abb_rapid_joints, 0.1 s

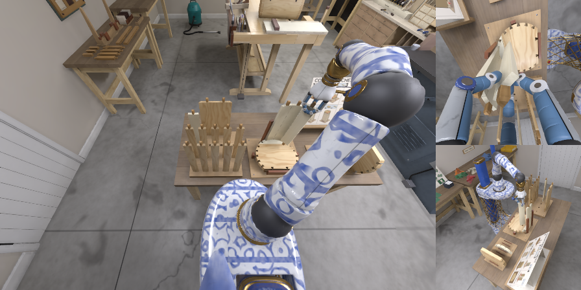R joints 46 31 22 77 -11 73 -161, 506 -271 371, 1 1 -100, -74 67 -1, 6, tips 0 -20 147, 6 3 146, -5 4 147. Torso joints 581. Base. Head 0 58. Camera 9 151 861, 53 0 -85, 0 -100 0
MoveAbsJ [45.7,31.4,21.7,77.3,-11.0,73.0,-161.4], vmax, fine, tool0;
g_MoveTo 5.9;
Set_thumb [0.0,-20.2,146.6];
Set_index [5.9,3.3,145.8];
Set_middle [-4.7,3.5,146.9];
Set_torso [580.9];
Set_base [0.0,0.0,0.0];
Set_head [0.1,58.0];

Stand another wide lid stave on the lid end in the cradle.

MoveAbsJ [45.7,35.6,21.8,70.8,-12.6,75.0,-166.1], vmax, fine, tool0;
g_MoveTo 8.5;
Set_thumb [0.0,-3.9,139.0];
Set_index [-12.7,-7.5,132.1];
Set_middle [16.1,-9.4,131.0];
Set_base [0.0,0.1,0.0];
